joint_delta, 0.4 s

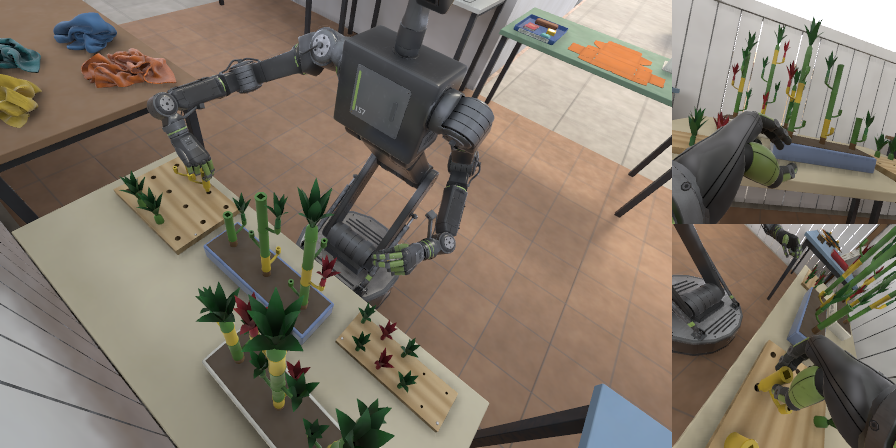R joints 29 54 -22 78 95 -92 -86, 427 -373 91, 0 1 -100, 0 100 1, 17, tips 15 30 124, 24 63 126, 6 61 125, -10 42 56, -22 42 51. L joints -43 0 22 110 129 -50 -71, 269 213 74, 57 -74 -35, -76 -32 -56, 28, tips 14 -25 125, 24 -68 125, 6 -69 125, -10 -41 66, -21 -40 59. Torso joints 359. Base. Camera 801 367 872, -53 -31 -79, -64 76 13

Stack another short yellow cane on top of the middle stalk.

R522504509574509493603485t502511497i499492498m500496499r500501499l501499501 L500500500500500500500501t500500500i500500500m500499500r500500500l500500500 B500500500
